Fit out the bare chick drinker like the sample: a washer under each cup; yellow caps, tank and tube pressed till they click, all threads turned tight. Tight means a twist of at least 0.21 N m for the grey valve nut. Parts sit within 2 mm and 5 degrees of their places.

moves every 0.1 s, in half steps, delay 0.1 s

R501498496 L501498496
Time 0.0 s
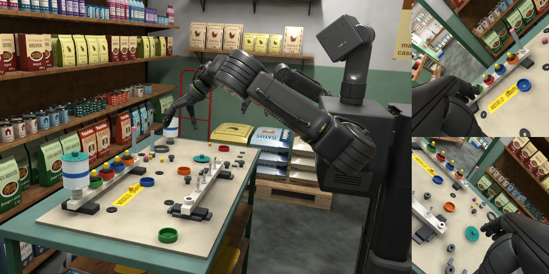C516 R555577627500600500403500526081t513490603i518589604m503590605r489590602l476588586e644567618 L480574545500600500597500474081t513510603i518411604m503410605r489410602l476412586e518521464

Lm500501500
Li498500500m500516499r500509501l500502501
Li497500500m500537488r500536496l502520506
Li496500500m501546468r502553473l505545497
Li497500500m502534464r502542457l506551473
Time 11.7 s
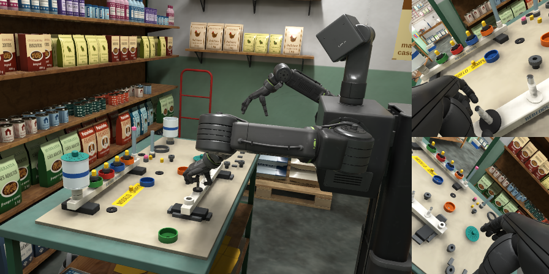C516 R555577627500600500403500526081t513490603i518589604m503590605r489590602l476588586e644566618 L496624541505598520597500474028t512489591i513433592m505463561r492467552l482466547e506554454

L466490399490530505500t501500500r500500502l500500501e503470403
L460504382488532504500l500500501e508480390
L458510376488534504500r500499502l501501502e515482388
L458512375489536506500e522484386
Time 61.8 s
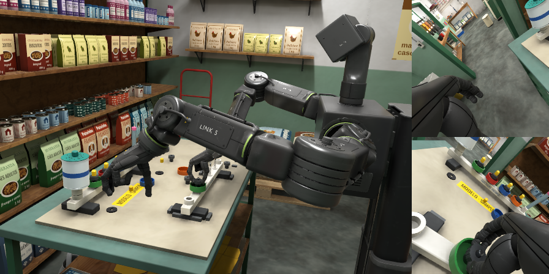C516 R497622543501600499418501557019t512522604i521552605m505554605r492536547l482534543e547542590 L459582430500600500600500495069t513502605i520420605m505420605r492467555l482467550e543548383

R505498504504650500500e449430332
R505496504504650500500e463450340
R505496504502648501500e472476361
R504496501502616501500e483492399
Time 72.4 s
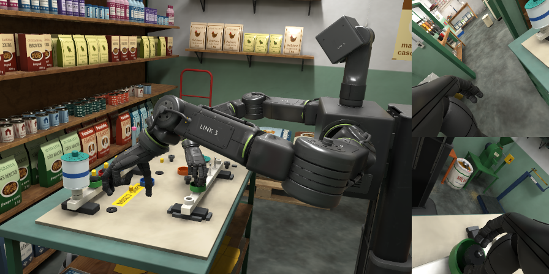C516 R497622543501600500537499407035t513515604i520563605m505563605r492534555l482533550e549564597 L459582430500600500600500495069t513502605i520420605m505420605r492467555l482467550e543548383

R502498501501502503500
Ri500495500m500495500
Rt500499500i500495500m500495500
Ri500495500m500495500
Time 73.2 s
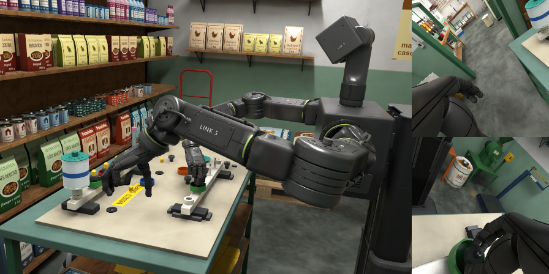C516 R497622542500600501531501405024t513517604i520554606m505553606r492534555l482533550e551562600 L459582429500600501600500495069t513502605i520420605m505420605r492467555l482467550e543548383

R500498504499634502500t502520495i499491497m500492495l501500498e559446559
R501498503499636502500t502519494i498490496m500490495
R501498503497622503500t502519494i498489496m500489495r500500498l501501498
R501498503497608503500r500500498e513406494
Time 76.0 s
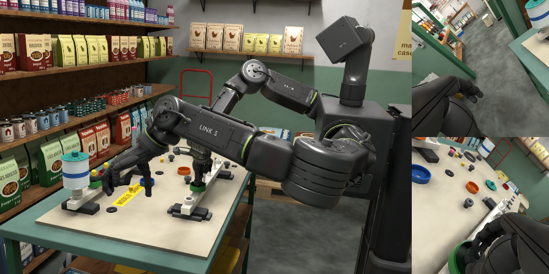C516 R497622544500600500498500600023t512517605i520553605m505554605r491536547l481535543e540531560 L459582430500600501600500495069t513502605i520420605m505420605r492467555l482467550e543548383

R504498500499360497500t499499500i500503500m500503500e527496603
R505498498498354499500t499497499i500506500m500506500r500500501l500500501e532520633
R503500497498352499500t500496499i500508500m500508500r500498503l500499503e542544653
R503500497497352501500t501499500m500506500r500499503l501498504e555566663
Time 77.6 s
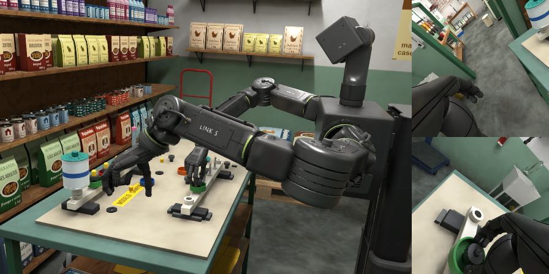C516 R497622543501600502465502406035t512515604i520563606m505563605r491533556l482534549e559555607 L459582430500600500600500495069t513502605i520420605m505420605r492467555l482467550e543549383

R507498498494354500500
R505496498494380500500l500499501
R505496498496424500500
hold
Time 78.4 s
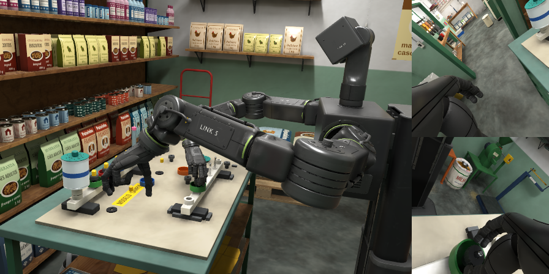C516 R497622543501600499537499407035t512515604i520563606m505563605r491533556l482533550e550563597 L459582430500600500600500495069t513502605i520420605m505420605r492467555l482467550e543549383

hold
hold
R502500501
hold
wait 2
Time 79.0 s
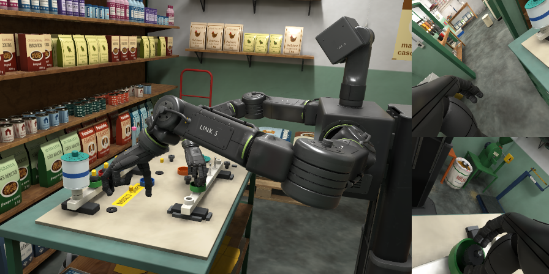C516 R497622543501600500537499407035t512515604i520563606m505563605r491533556l482533550e550564597 L459582430500600500600500495069t513502605i520420605m505420605r492467555l482467550e543549383

R502500501502500501500t500503500i500495500m500497500
Rt500505500i500493500m500495500
Ri500493499m500495500
Rt500504500i500493499m500495500
R502498501499502502500t500499500i500494500m500495500
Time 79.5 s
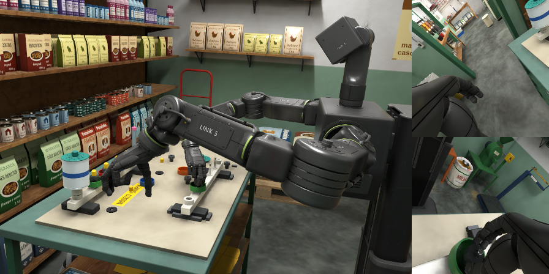C516 R497622543500600500537500407024t513519605i521555605m505557605r491533556l482533550e549563597 L459582430500600500600500495069t513502605i520420605m505420605r492467555l482467550e543549383

R502498501499510502500i499500500m500495500
R501498503500546500500i499501500m500495500e523490528
R501500503502588501500m500495500
R501500503500622500500t500501500i500499500m500499500e558456561
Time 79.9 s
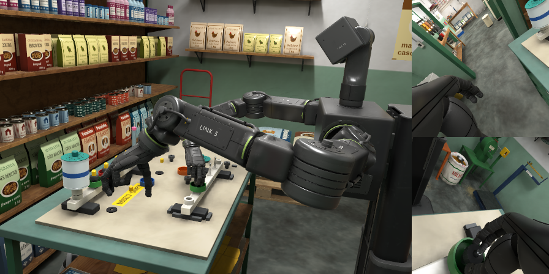C516 R497622543500600501518501402023t512518604i520556606m505553606r491533556l482533550e552562601 L459582430500600501600500495069t513502605i520420605m505420605r492467555l482467550e543549383

R503500503499636502500t501510499i500495499m500496498r500500499l500500499
R503496503497628503500t502518496i499490498m500492496r500500497l501500498
R502496501497610503500t503523493i498488496m499488494
R503496499497596503500i498488496r500500497l501501498
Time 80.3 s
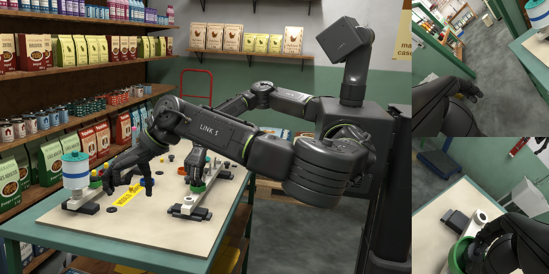C516 R496623543500600502449502414020t512521604i520555606m505553605r491533553l482533549e560551607 L459582430500600500600500495069t513502605i520420605m505420605r492467555l482467550e543549383

R505498498497590501500t503522493i498486496m499487495l501500498e497428480
R505496498497590501500t503523493r500500498l501500498e500484496
R505496498497592501500r500500498l500500498
R502496501499604504500
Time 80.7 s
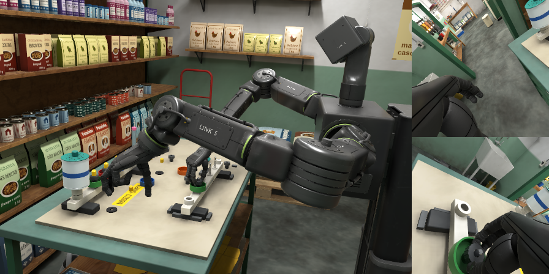C516 R497623543502600501414502448019t510521604i520553606m504552606r492533551l483533546e560544606 L459582430500600500600500495069t513502605i520420605m505420605r492467555l482467550e543549383

R502496501499622504500t506523492r500500498l500500498e469540480
R500496500500636504500e449524455
R500496500500646504500e431500424
R501496498501648503500i498487495r500501499l500501499e421466392
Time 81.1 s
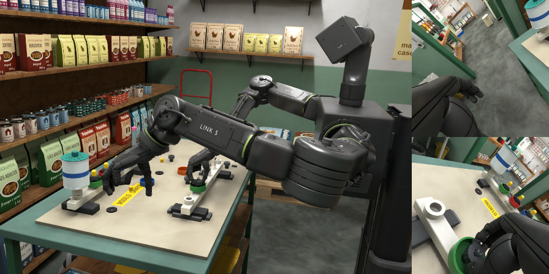C516 R497623544501600500401501516019t511521604i520553606m504551606r492533549l482533544e554549601 L459582430500600500600500495069t513502605i520420605m505420605r492467555l482467550e543549383

R501496498501648503500e422438365
R503496499504648501500e430420342
R502496501504648501500e444428339
R502494501504650501500t507524492i498489496r500501499l500501499e459442340
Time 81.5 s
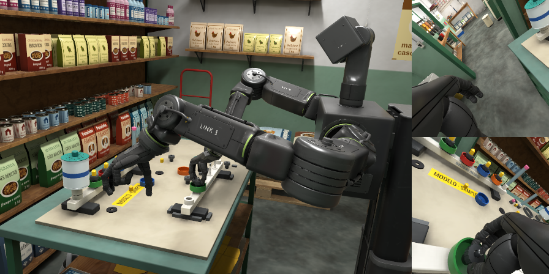C516 R497623544501600499444501583019t510520604i520552605m504551606r492534548l482534544e543538579 L459582430500600500600500495069t513502605i520420605m505420605r492467555l482467550e543549383

R502496501504650501500e470462349
R501494498502626501500e481478377
R499494497502582501500
Rt507524492m501489495r500501499
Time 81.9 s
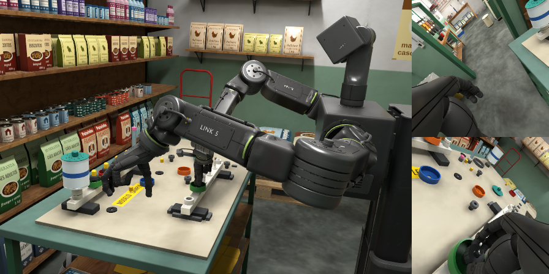C516 R497623544500600501512499599019t510520604i520552605m504552606r492535548l482535543e539533559 L459582429500600500600500495069t513502605i520420605m505420605r492467555l482467550e543549383

hold
hold
hold
R500496500498500499500t506518495i498491497m499491496
R499496502496492499500t502506499i499497499m500497499
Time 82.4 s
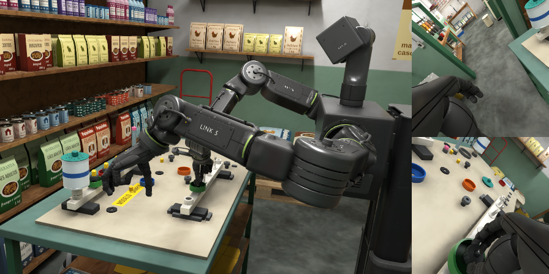C516 R497623544500600501517499598019t511520604i520553605m506552606r492536547l482535543e539533558 L459582430500600500600500495069t513502605i520420605m505420605r492467555l482467550e543549383

R499496502496454499500t500499500i500501500m500501500e507490526
R499496502498410499500t500499500i500501500
R500496500500374500500t500499500i500502500m500501500e522474564
R503498499500358500500t500498500i500503500m500502500e528494601
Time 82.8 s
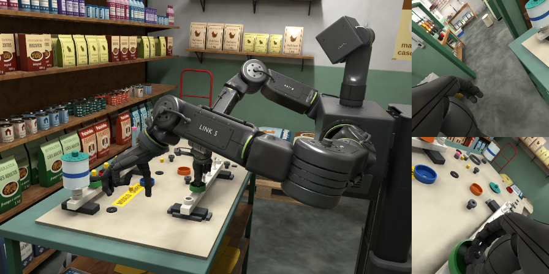C516 R496623544500600500489500599024t510518604i520554606m505554606r492536547l482535543e541530563 L459582430500600501600500495069t513502605i520420605m505420605r492467555l482467550e543548383

R503498497500354500500t500496500i500507500m500506499r500499501l500500501e534524635
R503498497497352501500t502494500i500508500m500510499r500498503e543542650
R503498499497352501500t502497500m500507499r500499505l501498504e556564659
R503498499497352503500t502501500l500499503e569568653
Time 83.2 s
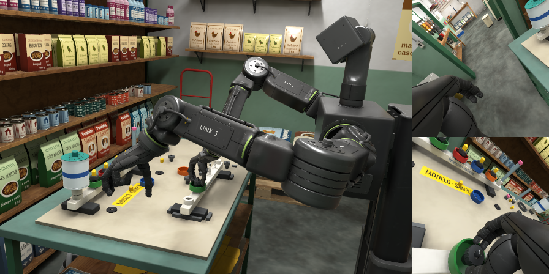C516 R496622543501600500421501561036t511513604i520562606m505562606r492534549l481535544e547534585 L459582430500600501600500495069t513502605i520420605m505420605r492467555l482467550e543549383

R502498501499354504500r500500502l500499505e573570633
R502498501499356504500r500500502e569552604
R503500503499372504500t500501500l501499502e550530564
R501500503499390504500r500500502l501500501
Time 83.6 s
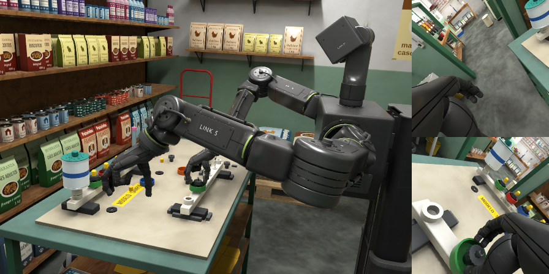C516 R497622543502600500401502484036t513515604i520563606m505563605r492534553l482533549e558543603 L459582430500600500600500495069t513502605i520420605m505420605r492467555l482467550e543549383

R501498503497406501500e510476502
R499496502499416502500r500500502l500500501
R497496501499418504500
R497498501499418504500
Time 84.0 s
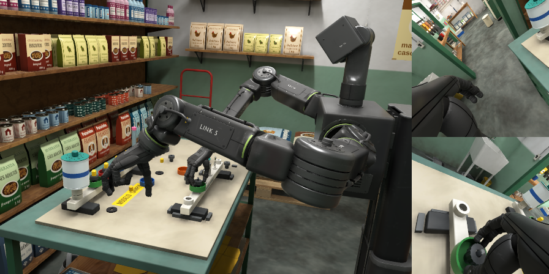C516 R497623543502600501424502436036t513515604i520563606m505563605r492534555l482533550e559541604 L459582430500600500600500495069t513502605i520420605m505420605r492467555l482467550e543548383

R502498501497412501500
R506498502497394501500
R506498500496376500500e466592478
R507498498496360500500
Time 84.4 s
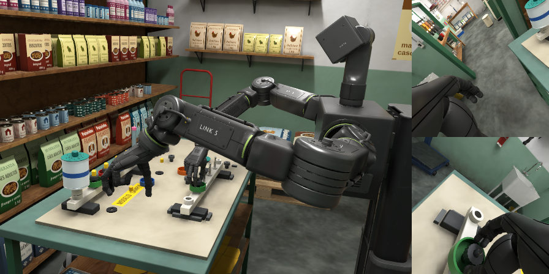C516 R497623543501600501465501407036t513515604i520563606m505563605r492534555l482533550e558556606 L459582430500600500600500495069t513502605i520420605m505420605r492467555l482467550e543549383

R506498496496360500500
R506496496496396500500
hold
R504498501
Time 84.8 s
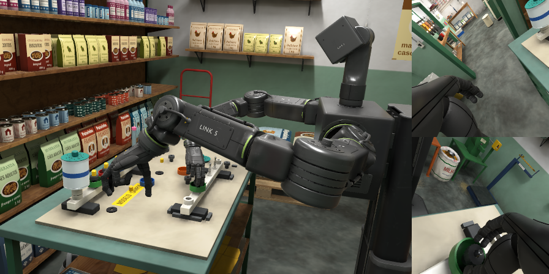C516 R497622542500600499532499405036t513515604i520563606m505563605r492534555l482533550e550564598 L459582430500600500600500495069t513502605i520420605m505420605r492467555l482467550e543549383

R503500503502494501500
R503500503
hold
Rt500505500i500494500m500495500e497494497
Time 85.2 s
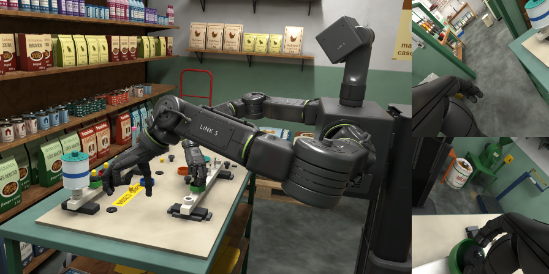C516 R497622543500600499537499407036t513515604i520563606m505563605r492534555l482533550e549564597 L459582430500600500600500495069t513502605i520420605m505420605r492467555l482467550e543549383

R502498501502500501500
R502498501t500505500i500494500m500495500
R502498501502502501500t500504500i500494500m500495500
Rt500499500i500494500m500495500
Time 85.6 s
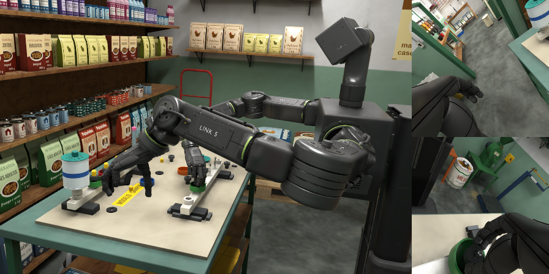C516 R497622543500600500537500407025t513519605i520557606m505558605r492534555l482533550e549563597 L459582430500600500600500495069t513502605i520420605m505420605r492467555l482467550e543549383

Rm500495500
R501500503502524501500i499499500m500495500
R501500503502564501500t501509499i499495499m500498499e531486538
R500500504501604503500t501520495i498489496m500493496r500500498l500500498
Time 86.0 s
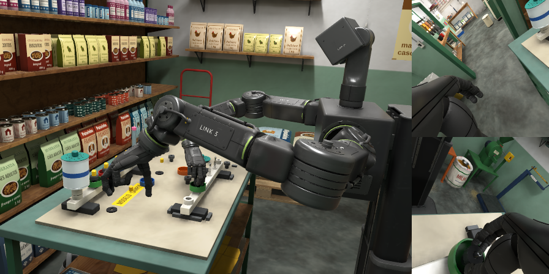C516 R497622542500600501531501405023t513518605i520554606m505554606r492534555l482533550e551562599 L459582429500600501600500495069t513502605i520420605m505420605r492467555l482467550e543549383

R500498504499628502500t503529490i498484494m499488494e557450558
R501498503497630503500t504529489i497483493m499488494r500500497l501500498
R502496501497616503500t506527489l501501498
R502496501497602503500i496482493r500500498
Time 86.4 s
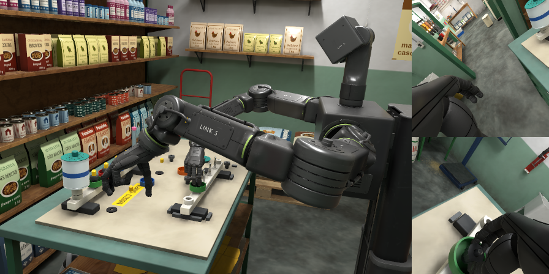C516 R496623543500600503466503406018t510522604i521553606m505552604r492534553l482533548e559553607 L459582430500600500600500495069t513502605i520420605m505420605r492467555l482467550e543549383

R502496501497592503500r500500498l500500498e500406477
R504496500497586501500r500500498l500500498e498442482
R505498498497584501500e503502503
R503498499497588501500m500489495r499500498l500500498
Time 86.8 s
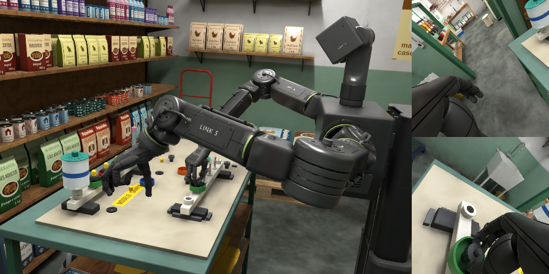C516 R496623543500600502424502435018t510522604i521553606m504552604r492534550l482534546e559542605 L459582430500600500600500495069t513502605i520420605m505420605r492467555l482467550e543549383

R502496501499606504500
R500496500499624504500t509527490r500501498l500501498
R500496500499636504500e450530457
R500496500499642504500e434498427
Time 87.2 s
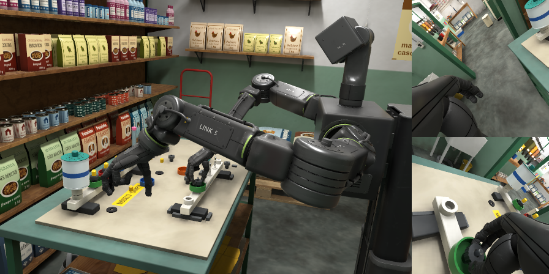C516 R497623543501600501401501487018t509522604i521553606m504552604r492534548l482534543e556550604 L459582430500600500600500495069t513502605i520420605m505420605r492467555l482467550e543549383

R500496500499642502500e423460393
R500496500501636503500t510528489r499501499l500501500e426438375
R502494501504600501500e448442396
R502494501504558501500t515528489
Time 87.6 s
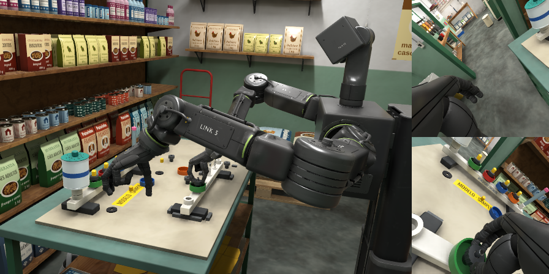C516 R496623543500600499419501559017t505522603i521551605m505553605r492535547l482535543e546542588 L459582430500600500600500495069t513502605i520420605m505420605r492467555l482467550e543549383

hold
Rt519528489m500487494
hold
R502496501
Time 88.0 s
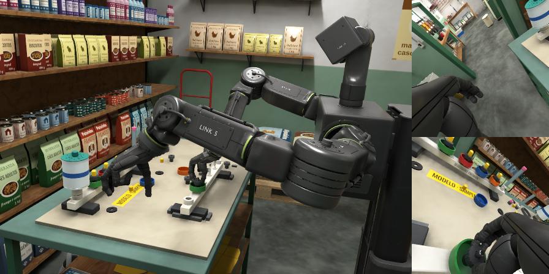C516 R496623543499600501429499571017t504522603i521551605m506553605r491536547l482535543e544540584 L459582430500600500600500495069t513502605i520420605m505420605r492467555l482467550e543549383

R502496501500508500500t520529488e496492488
R502496501499520497500e492486476
R502496501499530497500t521529487e489476461
R501496498499536497500e488476454
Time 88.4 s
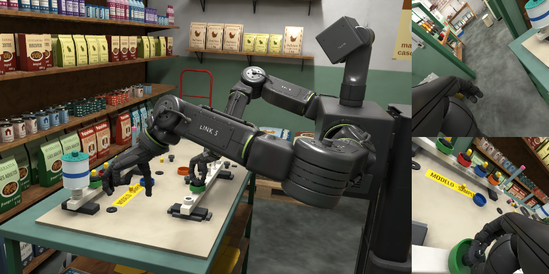C516 R496623544500600500433499574017t505522603i521551605m506553605r491536547l482535543e544538582 L459582430500600500600500495069t513502605i520420605m505420605r492467555l482467550e543549383

R501496498500536500500e487476450
R499496497500538500500e488476448
R498496499500532500500i496484493
hold
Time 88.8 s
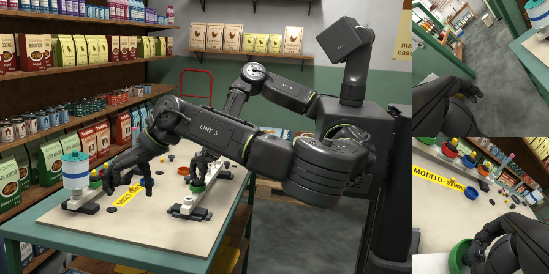C516 R496623544500600500448500585017t506522603i521551605m506553605r491536547l482535543e542534574 L459582430500600500600500495069t513502605i520420605m505420605r492467555l482467550e543549383

hold
hold
hold
R502500501500500500500
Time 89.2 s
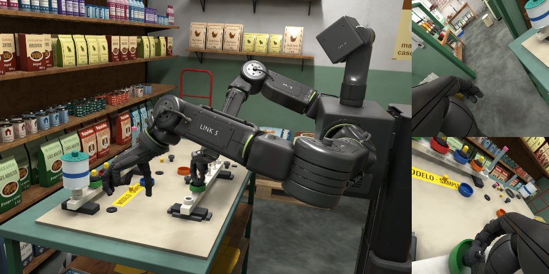C516 R496623544500600500452500588017t505522603i520551605m506553605r491536547l482535543e542534573 L459582430500600500600500495069t513502605i520420605m505420605r492467555l482467550e543549383

hold
hold
hold
R502500501500500500500
hold
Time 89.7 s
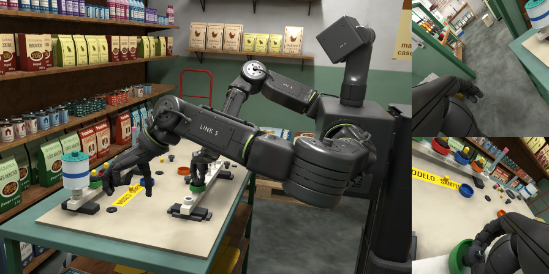C516 R496623544499600500451499587017t505522603i520551605m506553605r491536547l482535543e542534574 L459582430500600500600500495069t513502605i520420605m505420605r492467555l482467550e543548383

hold
hold
R500498500499508497500t516522493i498488495m499490496
R501496498499510497500t505506499i499497499m499497499
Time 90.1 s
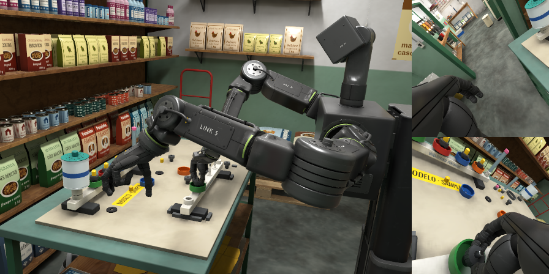C516 R496623544499600501450499587017t505522603i520551605m506553605r491536547l482535543e542534574 L459582430500600500600500495069t513502605i520420605m505420605r492467555l482467550e543548383

R501496498499512497500t500499500i500501500m500501500
R501494498t501499500i500502500m500501500
R503488499t502499500i500502500m500502500
R503480499t503499500i500503500m500502500
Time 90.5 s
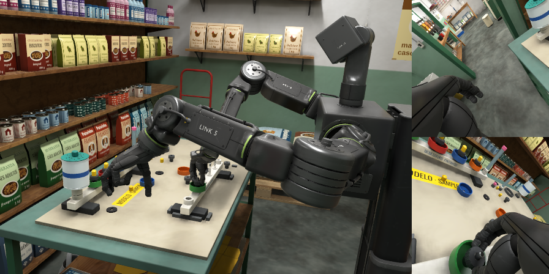C516 R496622543500600500455500589023t503519603i520553605m506555605r491536547l482535543e542534573 L459582430500600500600500495069t513502605i520420605m505420605r492467555l482467550e543549383

R504466501t504496500i500508500m500506499r500500501l500500501e509470493
R504456501501498498500t506491501i500513500m500511500r500500503l500498502e514456486
R504458501501490498500t506493501r500499503l501498505e517454489
R502470501500478500500t504497501r500499505l500499503e516468502
